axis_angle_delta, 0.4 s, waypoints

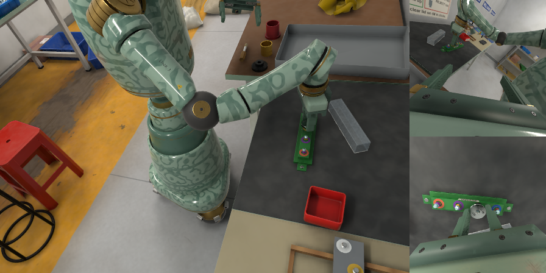R 519 -289 47, -1 0 -100, -12 99 0, 35. L 334 48 199, 7 -96 -28, -94 -15 31, 110. Base. Camera 398 -884 682, -20 64 -74, 98 10 -18

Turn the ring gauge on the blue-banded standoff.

right position: 0.0 0.0 0.0; rotation: 0.01 0.00 1.00 45.0; gripper: 4.7
left position: 0.0 0.0 0.0
base: 0.0 0.0 0.0
